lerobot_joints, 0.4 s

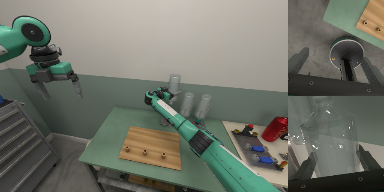R joints 60 7 -50 57 -46 -98 80, 830 -265 307, 46 -89 0, 89 46 -1, 81. L joints 117 53 -88 106 113 -107 57, 514 275 479, 0 0 -100, 0 -100 0, 110. Torso joints 673. Base. Camera 147 -4 705, 84 -5 -54, -6 -100 0
{"right_j1.pos": 60.1, "right_j2.pos": 6.9, "right_j3.pos": -49.9, "right_j4.pos": 57.3, "right_j5.pos": -45.9, "right_j6.pos": -98.2, "right_j7.pos": 80.2, "right_grip.pos": 74, "left_j1.pos": 117.2, "left_j2.pos": 52.7, "left_j3.pos": -88.3, "left_j4.pos": 105.6, "left_j5.pos": 112.7, "left_j6.pos": -107.5, "left_j7.pos": 56.6, "left_grip.pos": 100, "t1.pos": 672.7, "forward.pos": 0.0, "left.pos": 0.0, "turn_left.pos": 0.0}

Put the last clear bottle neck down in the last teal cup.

{"right_j1.pos": 59.8, "right_j2.pos": 6.6, "right_j3.pos": -49.8, "right_j4.pos": 55.9, "right_j5.pos": -46.3, "right_j6.pos": -97.6, "right_j7.pos": 81.8, "right_grip.pos": 60, "left_j1.pos": 117.2, "left_j2.pos": 52.8, "left_j3.pos": -88.3, "left_j4.pos": 105.6, "left_j5.pos": 112.7, "left_j6.pos": -107.4, "left_j7.pos": 56.7, "left_grip.pos": 100, "t1.pos": 672.9, "forward.pos": 0.1, "left.pos": 0.0, "turn_left.pos": 0.0}
